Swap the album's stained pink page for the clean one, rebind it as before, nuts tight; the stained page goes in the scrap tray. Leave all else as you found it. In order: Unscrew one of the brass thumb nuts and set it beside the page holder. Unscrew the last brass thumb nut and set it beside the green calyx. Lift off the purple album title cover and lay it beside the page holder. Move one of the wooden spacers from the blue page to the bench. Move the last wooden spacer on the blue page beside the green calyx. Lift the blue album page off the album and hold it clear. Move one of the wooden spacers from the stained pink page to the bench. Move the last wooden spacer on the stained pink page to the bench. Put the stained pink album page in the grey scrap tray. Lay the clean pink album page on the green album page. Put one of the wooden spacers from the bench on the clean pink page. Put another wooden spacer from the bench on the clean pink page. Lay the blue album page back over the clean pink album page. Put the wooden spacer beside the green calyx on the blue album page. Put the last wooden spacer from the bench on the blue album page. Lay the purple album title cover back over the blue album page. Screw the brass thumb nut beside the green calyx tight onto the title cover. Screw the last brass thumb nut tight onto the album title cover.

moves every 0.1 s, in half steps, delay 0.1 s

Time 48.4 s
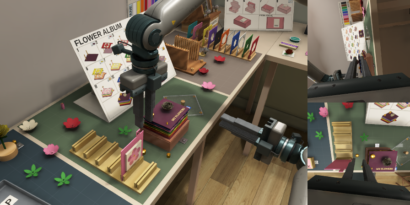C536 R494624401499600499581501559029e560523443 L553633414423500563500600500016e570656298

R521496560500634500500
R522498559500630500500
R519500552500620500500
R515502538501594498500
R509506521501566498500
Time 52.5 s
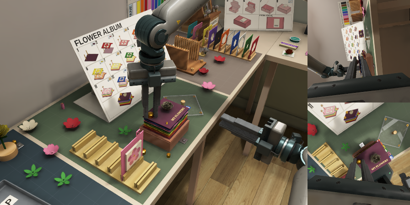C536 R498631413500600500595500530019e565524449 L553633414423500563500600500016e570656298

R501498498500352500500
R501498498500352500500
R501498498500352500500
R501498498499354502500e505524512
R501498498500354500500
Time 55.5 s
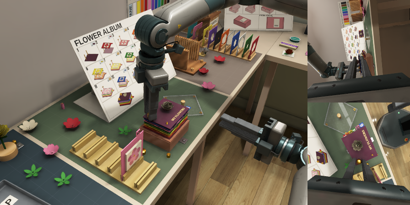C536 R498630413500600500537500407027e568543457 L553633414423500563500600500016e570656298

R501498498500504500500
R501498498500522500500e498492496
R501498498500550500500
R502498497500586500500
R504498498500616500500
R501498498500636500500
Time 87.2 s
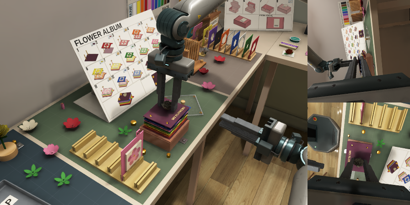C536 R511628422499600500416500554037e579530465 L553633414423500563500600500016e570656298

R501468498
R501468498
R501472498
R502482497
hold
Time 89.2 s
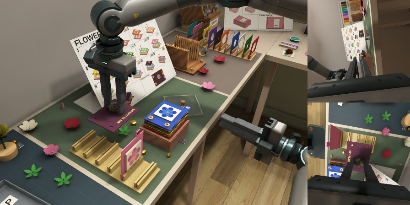C536 R470621406500600499416501554037e551537435 L553633414422500563500600500016e570656298

R459520447
R479536472
R492546486e488532477
R500564496e490536485
R502578497e494544487
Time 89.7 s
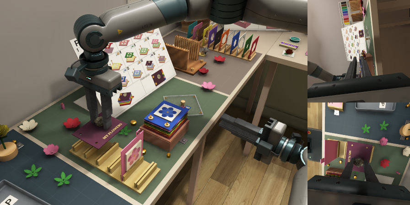C536 R463629397500600499416500554037e544544421 L553633414423500563500600500016e570656298

R503580499e493550489
R503570499e494552490
R502550501e496540491
R503532499
R503516499
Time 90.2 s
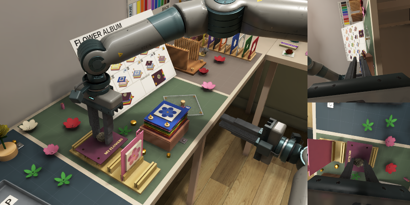C536 R463642398500600499416500554037e543552419 L553633414423500563500600500016e570657298

R503506499502500501514
hold
hold
hold
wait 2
R501486498
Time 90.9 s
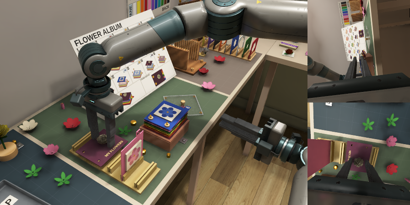C536 R463643398499600500416499554051e543553419 L553633414423500563500600500016e570656298

R501470498
R503442499
R507420500500500500497
R520406502
R538408506498500499494
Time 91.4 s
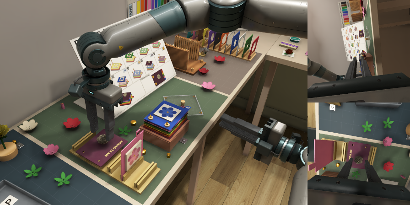C536 R463634398499600500416499554048e543548420 L553633414423500563500600500016e570656298

R572434511
R606464517498500499494
R630486519
R640496520501500498493e573452602
R640498520e575454591
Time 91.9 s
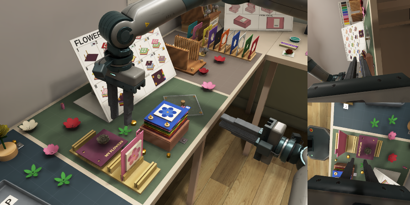C536 R480624400499600500416499554029e552535436 L553633414423500563500600500016e570656298

R640500518499502497495
R632504518
R619508517
R585516512
R552522507
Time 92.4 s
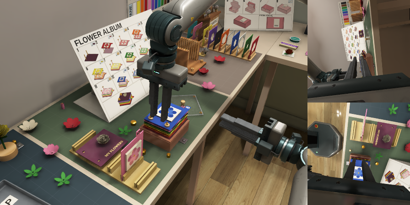C536 R508625405499600500416499555024e569527455 L553633414423500563500600500016e570656298

R523520500
hold
hold
hold
hold
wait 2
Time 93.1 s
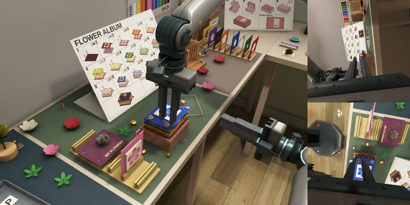C536 R510628405500600500416500555024e570528457 L553633414423500563500600500016e570656298

R501506498
R501512498
R501520498
R501524498
R501522498
R501518498
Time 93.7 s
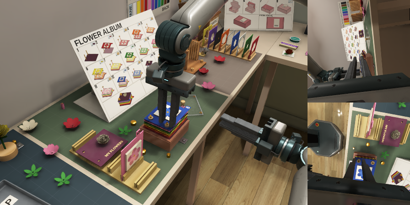C536 R510631405500600500416500555024e570530456 L553633414423500563500600500016e570656298

R501510498
R501504498500500500488
hold
hold
hold
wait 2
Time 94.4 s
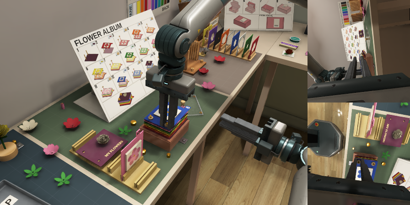C536 R510633405500600500416500555015e569532456 L553633414423500563500600500016e570656298

R501490498
R501482498
R501470498
R504466498
R502462497
R500462496
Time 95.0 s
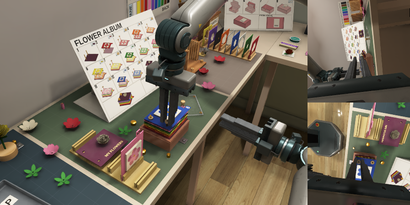C536 R511628405500600500416500555015e570529457 L553633414423500563500600500016e570656298

R489464482e491476483
R479470465
R460480438
R449496420
R452526427
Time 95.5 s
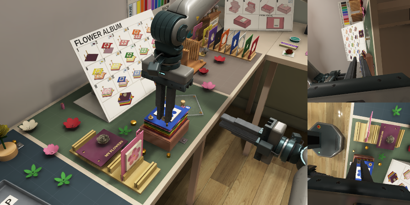C536 R505623398500600500416500555015e565526450 L553633414423500563500600500016e570657298

R467558444
R483584469
R494596487
R499600497
R501598498e484562491
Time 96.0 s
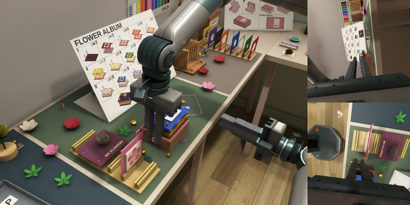C536 R501637391501600500417501555015e558534444 L553633414423500563500600500016e570657298

R501582498
R501564498
R501544498
R503528499
hold
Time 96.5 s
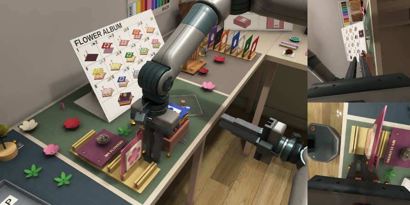C536 R501652391500600500416500555015e555545442 L553633414423500563500600500016e570657298

R501504498502500501509
hold
hold
hold
hold
hold
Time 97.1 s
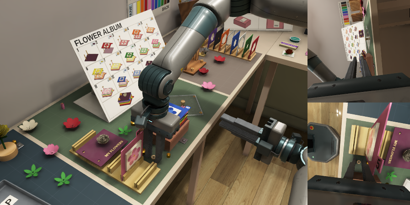C536 R501653391500600500416500555024e555545442 L553633414423500563500600500016e570657298

R501488498
R501472498
R501446498
R501422498
R503402499
R502392501
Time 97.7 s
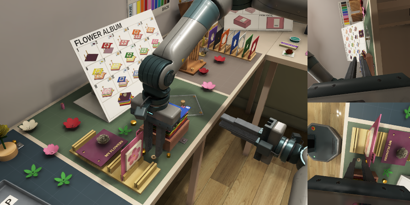C536 R501642391500600500416499555024e557539443 L553633414423500563500600500016e570657298

R502390508
R499400522e525442517
R494426559e533460531
R489460591e538486542
R487488610e539506548
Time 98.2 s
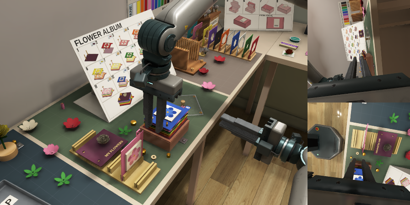C536 R500625396500600500416499555024e560529446 L553633414423500563500600500016e570656298

R489504607e533516542
R493516577
R497522545
R500518516
hold
